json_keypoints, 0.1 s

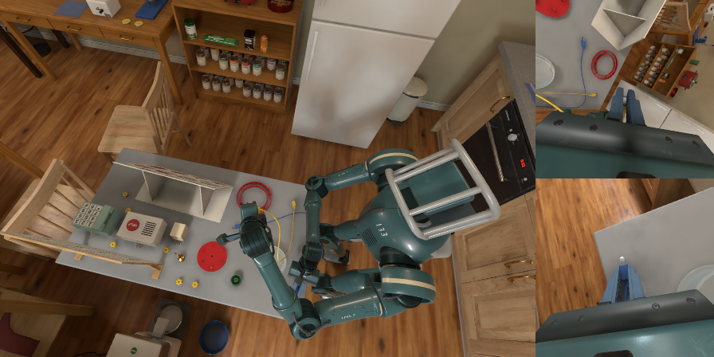R 327 245 24, 10 56 -82, 99 -17 0, 13. L 552 82 366, 25 -64 -73, 24 -69 69, 7. Base. Camera 463 384 1151, 5 -48 -88, -98 -17 4
{"right": {"points": [315.0, 177.5, 122.6, 310.6, 247.8, 24.1, 343.0, 242.4, 24.2]}, "left": {"points": [521.7, 159.1, 453.3, 555.4, 73.2, 375.4, 548.9, 91.6, 356.9]}, "base": [0.0, 0.0, 0.000]}

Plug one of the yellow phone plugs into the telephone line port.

{"right": {"points": [314.9, 177.5, 116.5, 316.9, 246.8, 18.1, 336.6, 243.4, 18.2]}, "left": {"points": [521.7, 159.2, 453.2, 554.5, 75.6, 373.0, 549.7, 89.3, 359.2]}}
